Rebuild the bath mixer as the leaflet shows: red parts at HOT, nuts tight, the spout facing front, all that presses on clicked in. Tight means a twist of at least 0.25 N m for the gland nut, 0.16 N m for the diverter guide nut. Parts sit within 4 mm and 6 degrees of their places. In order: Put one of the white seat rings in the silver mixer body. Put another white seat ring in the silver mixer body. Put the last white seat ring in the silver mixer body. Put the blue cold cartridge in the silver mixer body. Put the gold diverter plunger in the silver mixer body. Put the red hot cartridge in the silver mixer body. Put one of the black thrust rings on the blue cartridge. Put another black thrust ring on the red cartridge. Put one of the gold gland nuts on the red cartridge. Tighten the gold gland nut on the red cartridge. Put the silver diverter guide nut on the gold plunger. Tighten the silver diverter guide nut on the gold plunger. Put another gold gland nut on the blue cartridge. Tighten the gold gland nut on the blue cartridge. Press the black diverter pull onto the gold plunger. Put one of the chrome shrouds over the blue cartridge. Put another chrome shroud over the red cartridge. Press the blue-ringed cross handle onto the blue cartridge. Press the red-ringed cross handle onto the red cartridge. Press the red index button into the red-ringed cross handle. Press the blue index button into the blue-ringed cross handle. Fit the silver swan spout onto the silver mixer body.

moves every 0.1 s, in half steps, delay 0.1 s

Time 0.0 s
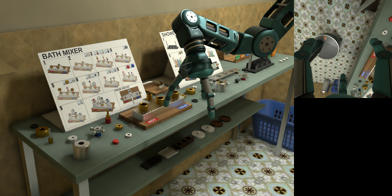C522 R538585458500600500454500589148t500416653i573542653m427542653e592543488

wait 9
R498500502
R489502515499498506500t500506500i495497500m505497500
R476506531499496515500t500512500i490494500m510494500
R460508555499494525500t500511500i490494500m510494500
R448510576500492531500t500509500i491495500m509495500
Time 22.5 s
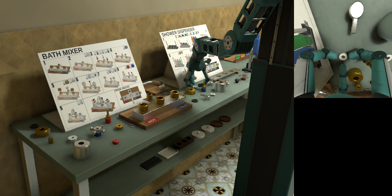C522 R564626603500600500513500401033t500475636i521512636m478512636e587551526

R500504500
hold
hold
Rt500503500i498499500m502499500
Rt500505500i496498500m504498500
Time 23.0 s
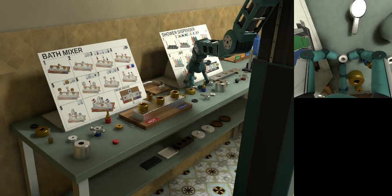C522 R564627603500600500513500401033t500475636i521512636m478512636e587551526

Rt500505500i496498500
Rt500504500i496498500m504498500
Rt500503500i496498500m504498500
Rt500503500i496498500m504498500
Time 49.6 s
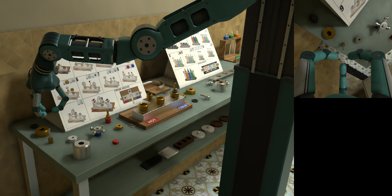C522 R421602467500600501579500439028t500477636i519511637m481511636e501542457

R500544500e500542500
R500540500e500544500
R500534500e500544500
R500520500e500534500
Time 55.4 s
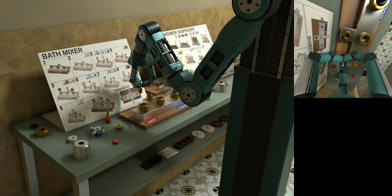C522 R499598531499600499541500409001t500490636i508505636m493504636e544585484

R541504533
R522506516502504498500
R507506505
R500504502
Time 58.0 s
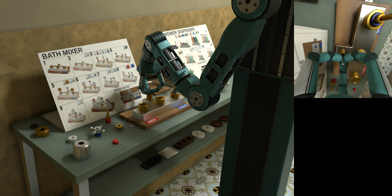C522 R505606536504600503538502407006t500487636i510506636m491505636e548588482

R483434487500502500500t500490500i510506500m489506500
R457454468498508500500t500492501
R433486450496512503500
R418516439498516502500
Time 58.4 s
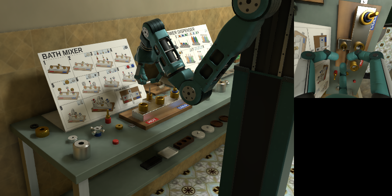C522 R499595531503600503535501406028t500477636i519511636m481511636e540584484

R416532435498516502500
R416540435498516502500
R418542439498516502500
R421542440499514504500
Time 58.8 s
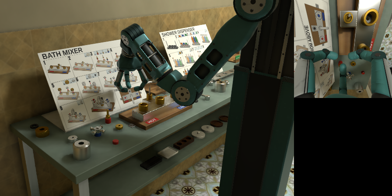C522 R481602518502600501523501403030t500477636i520512636m480512636e533582477

R425540444499514504500
R437534451498512502500
R452524465498508502500
R474512481498504502500
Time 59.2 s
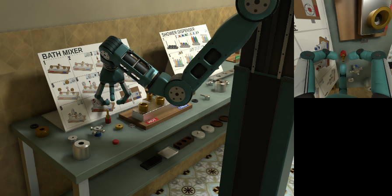C522 R467610507501600500514500401030t500477636i520512636m480512636e526579472

R490504490
R497502496
hold
hold
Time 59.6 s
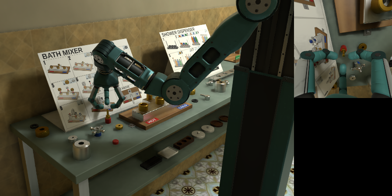C522 R464611505500600500513500401030t500477636i520512636m480512636e526579472

hold
R502512502500502500500
R502526500
R502542500
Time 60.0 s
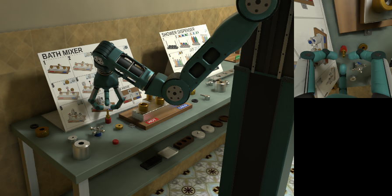C522 R465614505500600500512500401030t500477636i520512636m480512636e526579472

R502546500
R500540500
R500528500
R500514500
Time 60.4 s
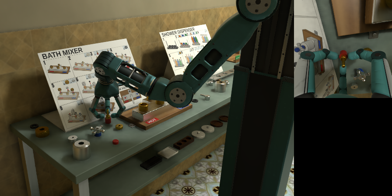C522 R465622505500600500512500401030t500477636i520512636m480512636e529581471

hold
hold
Rt500504500i498499500m502499500
Rt500506500i496498500m504498500
hold
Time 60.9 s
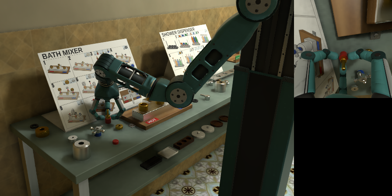C522 R465622505500600500512500401026t500480637i519511636m481511636e529581471

Rt500504500i496498500m504498500
Rt500503500i496498500m504498500
Rt500503500i496498500m504498500
Rt500504500i496498500m504498500
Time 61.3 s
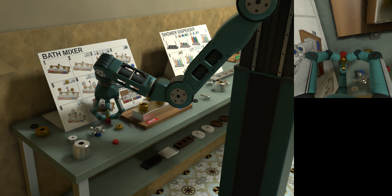C522 R465622505500600500512500401016t500484637i514508636m486508636e529581471

Rt500504500i496498500m504498500
Rt500502500i501500500m499500500
Rt500501499i497498498m503499498
Rt500502497i494497496m505497496
Rt500504496i492496494m508496494
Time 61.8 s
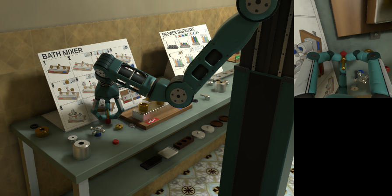C522 R465622505500600500512500401012t500486636i513507637m487508636e529581471

R500498500i493496495m507496495
R500480500
R504460499t500503498
R519440502
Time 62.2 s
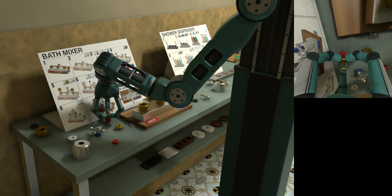C522 R465618505500600500512500401011t500487635i512507636m488507636e528580471

R540432504
R567436507
R587446509
R602458512
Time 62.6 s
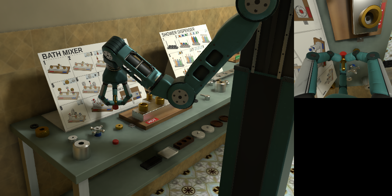C522 R477606507499600500512500401011t500487635i512507636m488507636e533583472

R602468512
R590482511
R571492508
R544500505
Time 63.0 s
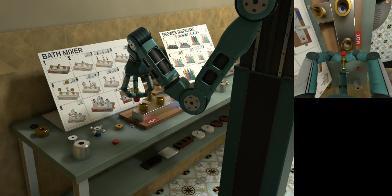C522 R496601509499600500512500401011t500487635i512507636m488507636e543588472

R521504502
R506506501
hold
hold
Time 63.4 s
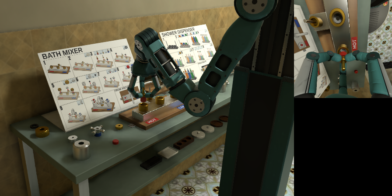C522 R499602509500600500512500401011t500487635i512507636m488507636e545589472

hold
R500510500
R500520500
R502526500
R502528500
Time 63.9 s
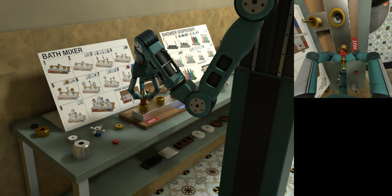C522 R499604509500600500512500401011t500487635i512507636m488507636e547590471

R500522502
R500516500
R500508500
hold
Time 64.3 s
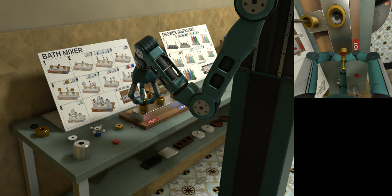C522 R499609509500600500512500401011t500487635i512507636m488507636e549591470

R500500500
hold
Rt500502499i495497497m505497497
Rt500501500i498499499m502499499
R500498500t500499500i501500500m499500500
Rm499501500
R500494500t500498500i502501500m498501500
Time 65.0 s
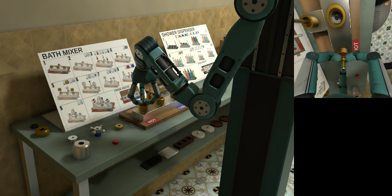C522 R499609509500600500512500401014t500486636i514508636m486508636e549591470

R500480500t500497500m498501500
R499464506t500494500i505503500m495503500
R496446531500492502500t500489500i509505500m491505500
R494434560498486502500t500490500i509505500m492505500
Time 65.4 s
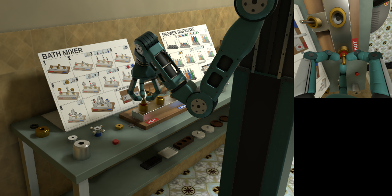C522 R498602512499600500514500401026t500479636i518510636m482511636e545589473

R497442588497482505500t500493500
R506460603497482505500
R522476608499490504500
R537488605499500504500
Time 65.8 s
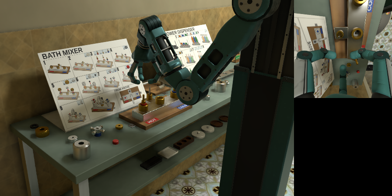C522 R500592532497600498525499403039t500472636i524514636m476514636e541583487

R552500598498514502500
R562510594500526500500
R563522591502536498500
R563530589502542498500
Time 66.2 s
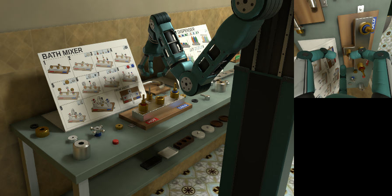C522 R512594552496600497509498400039t500472636i524514636m476514636e545580497

R563540581501544496500
R567548570503542495500
R580552543505532495500
R593550516503522495500
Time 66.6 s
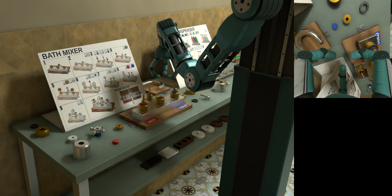C522 R526604566498600499480498402039t500472636i524514636m476514636e551580501

R601548494502514498500
R602544481502510498500
R599546474502508498500
R589546476502506498500
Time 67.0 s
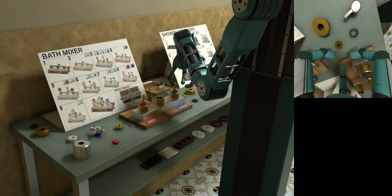C522 R547613564499600500472500404039t500472636i524514636m476514636e562587492

R566544483502504498500
R542538487500504498500
R519526494
R507514496
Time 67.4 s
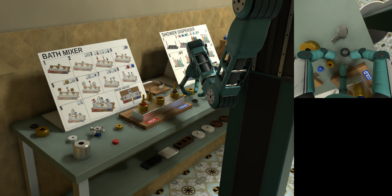C522 R557621561500600500469500405039t500472636i524514636m476514636e567591486

R500504500
hold
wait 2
R500512500500500502500
R500522502
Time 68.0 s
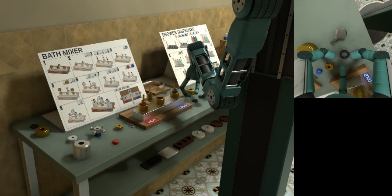C522 R557622561500600500469500405039t500472636i524514636m476514636e568591485

R500526500
R500522500
R500514498
hold
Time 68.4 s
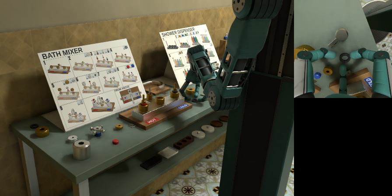C522 R557627561500600500469500405039t500472636i524514636m476514636e568591484

hold
hold
Rt500507500i496498500m504498500
hold
Ri496498500m504498500
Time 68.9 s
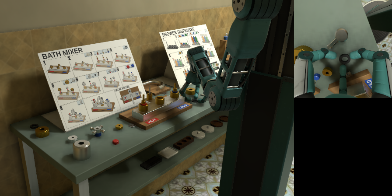C522 R557627561500600500469500405032t500477636i522513636m478512636e568591484

Rt500503500i496498500m504498500
Ri496498500m504498500
Rt500502500i496498500m504498500
Rt500503500i500500501m500500501
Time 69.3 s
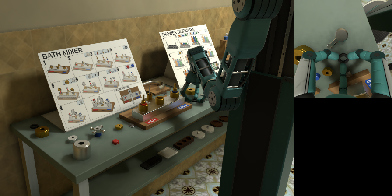C522 R557627561500600500469500405025t500480637i518511637m482510637e568591484

Rt500500499i499499499m501499499
Rt500501498i496497497m504498497
Ri495497497m505497497
R500490500t500502499
R498472500
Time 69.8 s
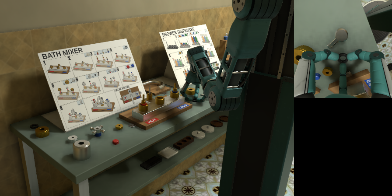C522 R557626561500600500469500405023t500479636i517510636m483510636e568591484

R489444494
R474420483500498500500
R455408470500496500500
R441412461500494500500
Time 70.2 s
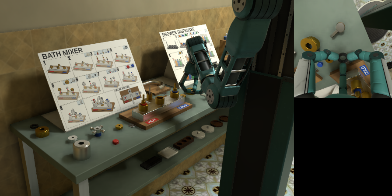C522 R552611558500600501471500404023t500480636i517510636m483510636e565590488

R432420455500492500500
R427428451498492500500
R429442453498494500500
R437466460498494500500
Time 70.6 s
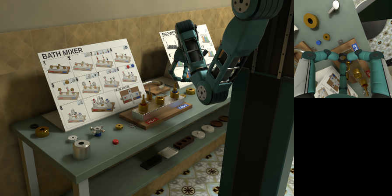C522 R538596548499600501476501403023t500480636i517510636m483510636e556587491

R456488472
R479502486
R495506497
R500506500500498500500
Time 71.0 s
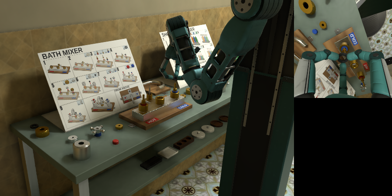C522 R532596544499600500477500403023t500480636i517510636m483510636e553587490

hold
hold
hold
R501510496497500496500
R502522491497500495500
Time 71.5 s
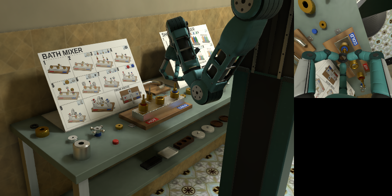C522 R532597544500600500478500402023t500480636i517510636m483510636e554587489

R501534494497500496500
R500540498i497497498m503497498
R500536500i497497498m503497498
R502530500i497497498m503497498
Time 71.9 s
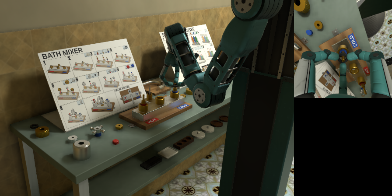C522 R532604543502600499478499402023t500480636i517510636m483510636e556589485

R500520500i497497498m503497498
R500514500i497497498m503497498
Ri497497498m503497498
R500502500i497497498m503497498
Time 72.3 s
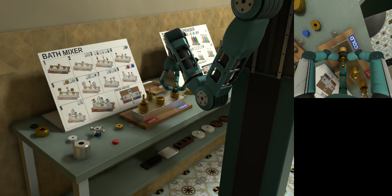C522 R532607543502600499478499402023t500480636i517510636m483510636e557590484

Ri497497498m503497498
Ri497497498m503496498
Ri498498499m502497499
Rt500501500i499499500m501499500
R500498500t500499500i501500500m499500500
R500496500t500498500i501501500m499501500
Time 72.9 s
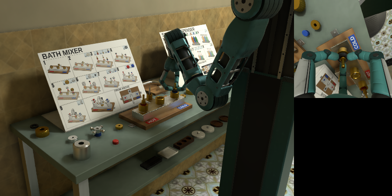C522 R532607543502600499478499402023t500480636i517510636m483510636e557590484

R498494500t500497500i502501500m498501500
R491486496500496500500t500493500i506504500m493504500
R476476491500490500500
R447472478500476500500i505503500
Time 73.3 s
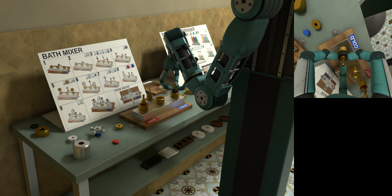C522 R531605543502600499480499402033t500474636i521512636m479512636e555589485

R416476468500462500500
R400482461500456500500
R396490460500454502500
R394494462500454502500
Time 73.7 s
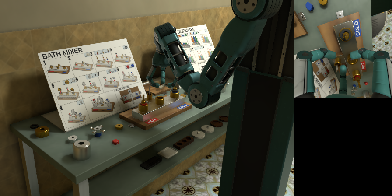C522 R514600536502600500506500400040t500472636i524514636m476514636e547587484

R396496462498452502500
R396498460498452502500
R396500462498454502500
R405502464501458504500
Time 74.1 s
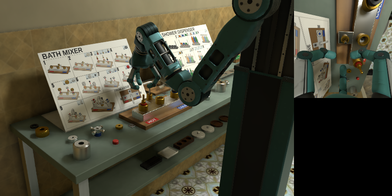C522 R492600528502600500540499408040t500472636i524514636m476514636e538583482

R418504469501464504500
R442510477500474502500
R465512487498484502500
R485510495
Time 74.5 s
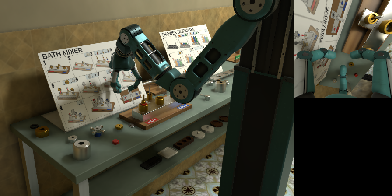C522 R476601522501600500560500420040t500472636i524514636m476514636e534581481

R496504499500498502500
hold
hold
B503500500
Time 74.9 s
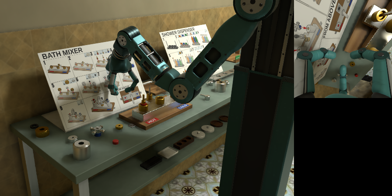C522 R475602521500600500562500421040t500472636i524514636m476514636e534581481

B511500500
B524500500
B537500500
B548500501
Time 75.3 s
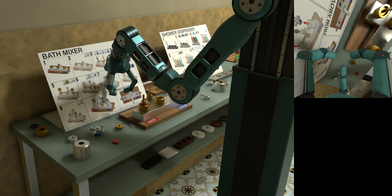C522 R471602518500600500561500421040t500472636i524514636m476514636e528582475

B557500501
B563500501
B566500501
B566500501
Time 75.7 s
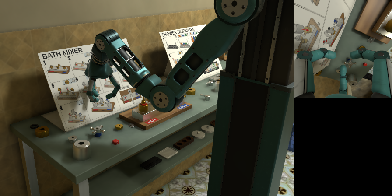C522 R454602499500600500562500421040t500472636i524514636m476514636e510582456

B564500501
B559500501
B552500501
B542500500
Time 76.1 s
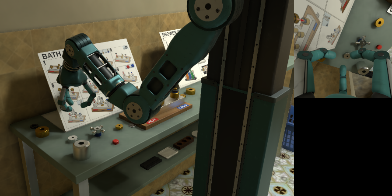C522 R435602480500600501562500421040t500472636i524514636m476514636e492582438

B531500500
B518500500
hold
hold
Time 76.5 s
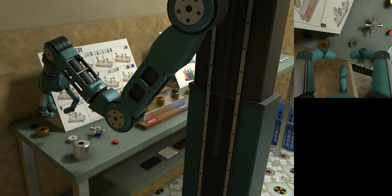C522 R427602472500600501562500421040t500472636i524514636m476514636e486582432

hold
hold
hold
hold
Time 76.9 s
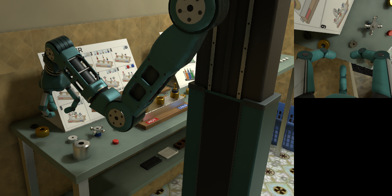C522 R428602472500600500562500421040t500472636i524514636m476514636e486582432

R500508500e500508500
R502522502e500522500
R502534502e500536500
R500536500e498538500
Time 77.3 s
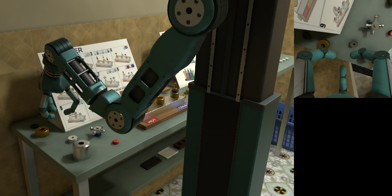C522 R428605472500600500562500421040t500472636i524514636m476514636e487586432

R498526498e498526500
hold
R500500500
hold
